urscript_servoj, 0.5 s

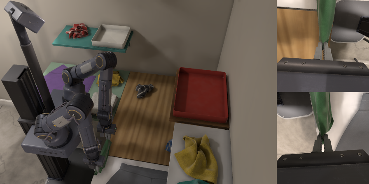R joints -10 46 -26 135 -128 2 32, 297 -238 819, 0 0 -100, 100 -6 0, 6. L joints -30 61 6 118 -60 25 1, 310 -17 819, 0 0 -100, -100 6 0, 4. Torso joints 568. Base. Camera 681 -927 2154, -13 70 -70, 99 16 -2
servoj([-0.1662, 0.7982, -0.4606, 2.3563, -2.2325, 0.0272, 0.5617]) # right
rq_move(241) # right
servoj([-0.5311, 1.0626, 0.1014, 2.0517, -1.0549, 0.4394, 0.0093]) # left
rq_move(247) # left
set_torso([0.568])
set_base([0.000, 0.000, 0.0000])

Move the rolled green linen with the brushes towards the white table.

servoj([-0.1358, 0.8543, -0.4344, 2.2924, -2.0680, 0.0251, 0.4024]) # right
servoj([-0.5005, 1.1095, 0.0919, 1.9959, -1.0647, 0.4385, -0.0229]) # left
rq_move(244) # left
set_base([0.000, 0.000, -0.0002])
